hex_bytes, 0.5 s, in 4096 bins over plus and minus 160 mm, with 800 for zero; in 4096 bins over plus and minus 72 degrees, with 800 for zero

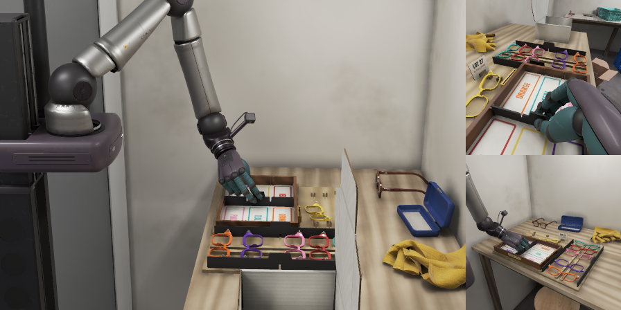R 56 685 1769, 55 82 -15, -10 -11 -99, 0, tips 15 40 124, 23 53 125, 5 53 125, -10 43 56, -22 42 50. Base. Camera 731, 0 31 95, 100 1 0

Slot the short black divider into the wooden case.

8BB86F707800800800EC180373982B80E88981C80087D81E800800800800800800800800800
